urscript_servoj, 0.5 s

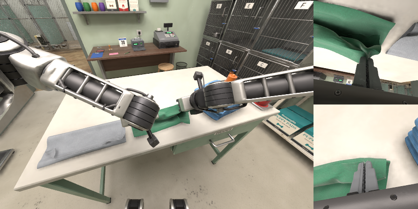R joints 108 45 -119 127 -134 55 82, 469 -114 919, 63 21 -75, 32 -95 0, 2. L joints 101 18 -108 127 58 -97 129, 402 75 919, 62 21 -76, -32 95 0, 2. Torso joints 363. Base. Head 0 43. Camera 123 0 1242, 73 0 -68, 0 -100 0
servoj([1.8815, 0.7804, -2.0821, 2.2157, -2.3459, 0.9625, 1.4339]) # right
rq_move(249) # right
servoj([1.7669, 0.3219, -1.8923, 2.2162, 1.0063, -1.6953, 2.2467]) # left
rq_move(250) # left
set_torso([0.363])
set_base([0.000, 0.000, 0.0000])
set_head([-0.0012, 0.7493])

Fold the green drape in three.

servoj([1.9467, 0.6416, -2.0301, 1.9450, -1.9366, 0.9288, 1.1488]) # right
rq_move(251) # right
servoj([1.8066, 0.4602, -1.7967, 2.0339, 1.1978, -1.5511, 1.9192]) # left
rq_move(255) # left
set_base([0.000, 0.000, -0.0002])
set_head([-0.0002, 0.7475])
